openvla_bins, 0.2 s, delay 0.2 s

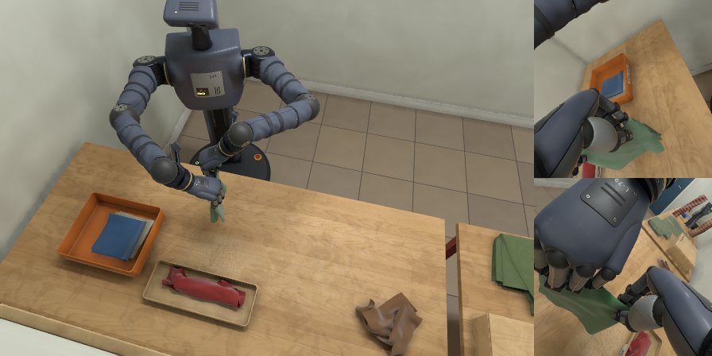R -176 64 1097, 1 53 85, 100 -6 2, 0, tips 14 37 125, 21 51 126, 4 52 126, -13 47 122, -28 49 110. L -182 -31 1156, 1 53 85, 100 -6 3, 0, tips 15 -39 125, 22 -55 125, 3 -51 127, -12 -47 122, -27 -49 110. Base. Camera 1219, -1 -53 -85

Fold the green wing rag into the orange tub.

127 128 128 128 128 129 0 128 128 128 128 128 128 128 128 128 128 128 128 128 128 128 128 128 128 128 128 128 0 128 128 128 128 128 128 128 128 128 128 128 128 128 128 128 151 127 110
